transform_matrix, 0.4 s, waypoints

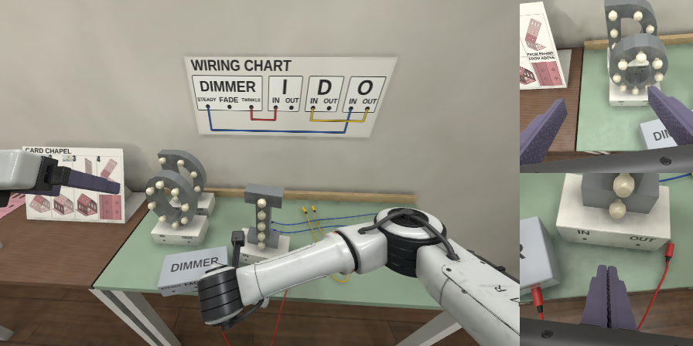R 415 34 69, 52 -12 -85, -23 -97 0, 1. L 441 380 349, 67 6 -74, 9 -100 0, 111. Base. Head 2 34. Camera 158 3 589, 83 3 -56, 3 -100 0
right matrix: 0.825 -0.230 0.516 0.415 -0.194 -0.973 -0.123 0.034 0.531 0.002 -0.848 0.069; gripper: 0.001
left matrix: 0.737 0.088 0.670 0.441 0.066 -0.996 0.058 0.380 0.672 0.001 -0.740 0.349; gripper: 0.111
base: 0.000 0.000 0.000
head: 0.034 0.595

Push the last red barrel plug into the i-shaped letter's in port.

right matrix: 0.792 -0.334 0.511 0.410 -0.280 -0.943 -0.182 -0.045 0.543 0.001 -0.840 0.073; gripper: 0.031
left matrix: 0.737 0.089 0.670 0.441 0.066 -0.996 0.059 0.380 0.672 0.000 -0.740 0.349
